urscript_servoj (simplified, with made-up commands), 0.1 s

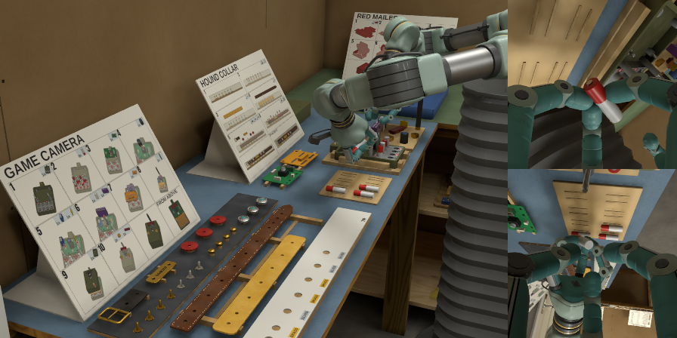R joints 68 23 -71 121 -137 89 94, 412 66 158, 10 55 -83, -89 42 17, 26, tips 0 -21 147, 18 10 147, -18 10 147. L joints 84 52 -107 104 -73 56 -19, 430 144 83, -15 -64 -75, 84 -49 25, 7, tips 0 21 133, 6 -4 132, -5 -3 132. Torso joints 423. Base. Camera 70 1642 663, 37 -85 -38, -92 -40 0
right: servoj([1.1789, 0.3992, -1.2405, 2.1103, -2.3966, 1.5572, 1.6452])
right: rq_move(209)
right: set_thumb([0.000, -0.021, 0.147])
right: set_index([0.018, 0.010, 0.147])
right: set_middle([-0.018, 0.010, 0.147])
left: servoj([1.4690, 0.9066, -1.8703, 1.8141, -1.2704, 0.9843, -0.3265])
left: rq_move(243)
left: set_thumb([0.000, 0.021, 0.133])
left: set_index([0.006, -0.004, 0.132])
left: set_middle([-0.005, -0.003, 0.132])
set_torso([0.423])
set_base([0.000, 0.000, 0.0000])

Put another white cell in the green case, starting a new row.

right: servoj([1.1614, 0.4080, -1.2222, 2.1203, -2.3953, 1.5276, 1.6366])
right: set_middle([-0.018, 0.011, 0.147])
left: servoj([1.3323, 0.9438, -1.7599, 1.8215, -1.0213, 0.9075, -0.1930])
left: rq_move(255)
left: set_thumb([0.000, 0.013, 0.128])
left: set_index([-0.003, 0.002, 0.124])
left: set_middle([0.005, 0.002, 0.124])
set_base([0.000, 0.000, 0.0001])
